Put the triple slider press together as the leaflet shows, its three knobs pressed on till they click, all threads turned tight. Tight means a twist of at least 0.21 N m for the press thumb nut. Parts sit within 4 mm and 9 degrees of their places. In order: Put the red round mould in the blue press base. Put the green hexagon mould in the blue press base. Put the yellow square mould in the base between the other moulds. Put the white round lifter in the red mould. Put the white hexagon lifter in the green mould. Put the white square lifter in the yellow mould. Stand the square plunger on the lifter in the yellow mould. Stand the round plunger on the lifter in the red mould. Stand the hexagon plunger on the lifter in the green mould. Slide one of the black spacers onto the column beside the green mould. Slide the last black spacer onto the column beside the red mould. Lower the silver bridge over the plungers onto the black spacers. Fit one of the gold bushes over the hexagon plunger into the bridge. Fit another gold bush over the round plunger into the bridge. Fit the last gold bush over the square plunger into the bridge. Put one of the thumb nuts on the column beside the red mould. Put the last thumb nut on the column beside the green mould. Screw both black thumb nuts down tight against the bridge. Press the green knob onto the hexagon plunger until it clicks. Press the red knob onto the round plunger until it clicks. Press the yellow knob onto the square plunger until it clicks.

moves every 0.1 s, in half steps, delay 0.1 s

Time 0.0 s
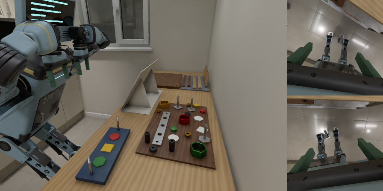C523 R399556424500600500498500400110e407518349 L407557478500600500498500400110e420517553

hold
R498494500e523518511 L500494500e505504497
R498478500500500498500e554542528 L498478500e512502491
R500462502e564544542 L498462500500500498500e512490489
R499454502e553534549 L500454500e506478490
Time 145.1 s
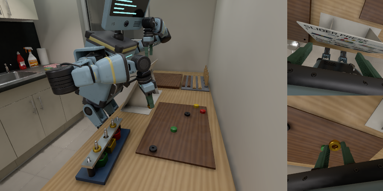C523 R504587420520598508471498596029e424542388 L506545535500600500472500404110e539514600

R423492432
R421494433
R421496433e414512526
R422496430
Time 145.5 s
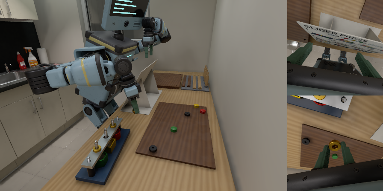C523 R487585405520598508471498596029e402543392 L506545535500600500472500404110e539514600

R422498430
R423498432
R424500433e448510531
R428504438e452512530
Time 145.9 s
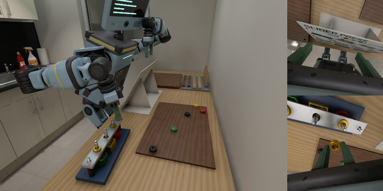C523 R470585390520598508471498596029e385545399 L506545535500600500472500404110e539514600

R448506455e469506522
R467504470e482502513
R484504487
R496500495
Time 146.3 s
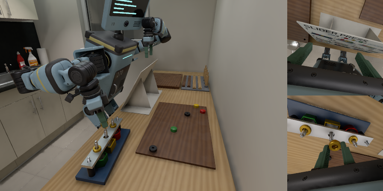C523 R460586381520598508471498596029e378547404 L506545535500600500472500404110e539514600

hold
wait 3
R501500502
hold
hold
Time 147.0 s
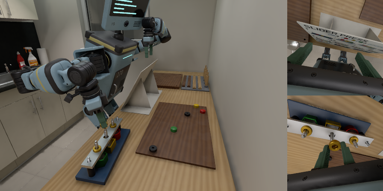C523 R460586380520598508471498596029e378547404 L506545535500600500472500404110e539514600

hold
R506500495498500501500
R508500491
R505506493497500500500
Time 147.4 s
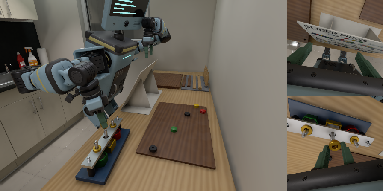C523 R461586380520598507471499596029e378546404 L506545535500600500472500404110e539513600

R502512496
R500516500
R500518500
R500526500
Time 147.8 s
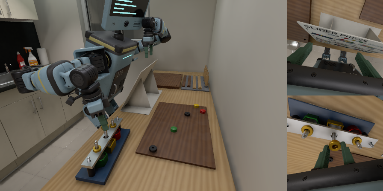C523 R461589379520598506471500596029e378546404 L506545535500600500472500404110e539514600

R500536500
R498536501
R498532501e497508503
R500522500
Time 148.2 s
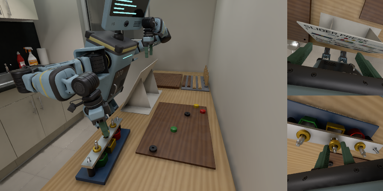C523 R461596379520598506471500596029e378546404 L506545535500600500472500404110e539514600

R500514500
R500508500
hold
hold
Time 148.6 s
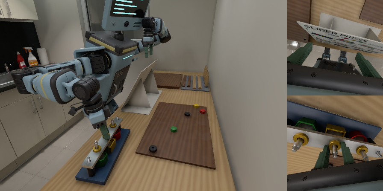C523 R461599379520598506471500596029e378547404 L506545535500600500472500404110e539514600

R500500500500500500513
hold
hold
hold
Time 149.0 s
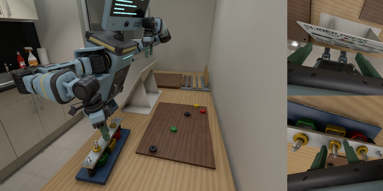C523 R461599379520598506471500596042e378547404 L506545535500600500472500404110e539514600

R500498500
R500484500
R504470502
R519456513
R538452526
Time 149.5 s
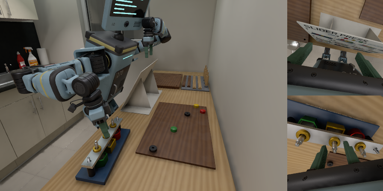C523 R462594380520598506471500596042e378546404 L506545535500600500472500404110e539514600

R561468540500500503500
R580490553500500503505
R586502558498500504500
R585504556498500504500
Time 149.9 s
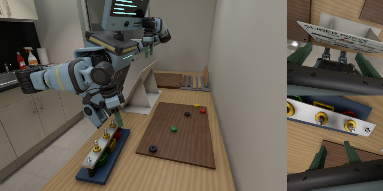C523 R476589390518598506471500596047e387544398 L506545535500600500472500404110e539514600

R585504556498500504500
R585506556500500506500
R585510556500500506500
R584510558498500504500e602492481
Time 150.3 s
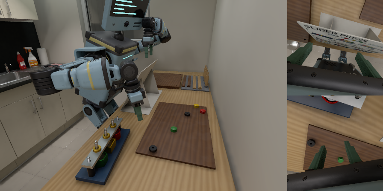C523 R495590402514599505471499596047e408543390 L506545535500600500472500404110e539514600

R583510558498500504500
R584510555498500504500
R584516558498500504500
R585514556498500504500
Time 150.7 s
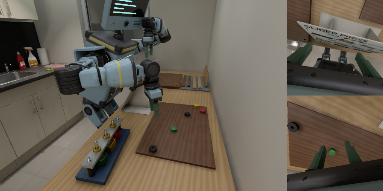C523 R513593415510599504472499596047e431542388 L506545535500600500472500404110e539513600

R584514555498500504500
R585516556498500504500e608496531
R585516556498500504500e603494538
R584518555498500504500
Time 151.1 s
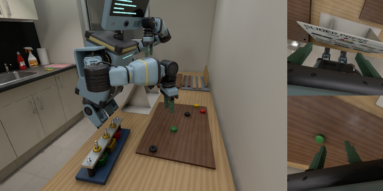C523 R532596428506600503472499596047e455542393 L506545534500600500472500404110e539513600

R581522554497500505500
R581524554
R578528551498500501500
R572530547498500501500
